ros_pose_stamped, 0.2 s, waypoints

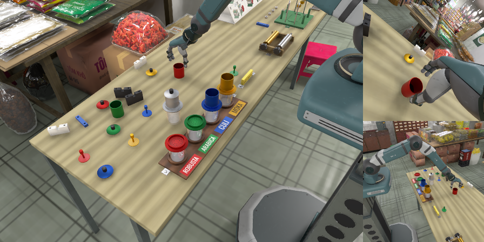R 734 -5 80, 2 0 -100, 100 -3 2, 69, tips 15 4 125, 24 89 125, 6 89 125. Base. Camera -3 754 775, 49 -50 -71, -75 -66 -5
pose: {position: {x: 0.7338, y: -0.0048, z: 0.0800}, orientation: {x: 0.718, y: 0.696, z: 0.007, w: 0.006}}
gripper: {position: 0.0694}
thumb: {thumb_x: 0.0149, thumb_y: 0.0045, thumb_z: 0.1245}
index: {index_x: 0.0242, index_y: 0.0888, index_z: 0.1253}
middle: {middle_x: 0.0061, middle_y: 0.0888, middle_z: 0.1253}
base: {forward: 0.0000, left: 0.0000, turn_left: 0.000}

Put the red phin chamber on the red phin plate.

pose: {position: {x: 0.7332, y: -0.0035, z: 0.0629}, orientation: {x: 0.718, y: 0.696, z: 0.006, w: 0.007}}
gripper: {position: 0.0606}
thumb: {thumb_x: 0.0149, thumb_y: 0.0084, thumb_z: 0.1245}
index: {index_x: 0.0242, index_y: 0.0838, index_z: 0.1253}
middle: {middle_x: 0.0061, middle_y: 0.0838, middle_z: 0.1253}
base: {forward: 0.0002, left: 0.0000, turn_left: 0.000}
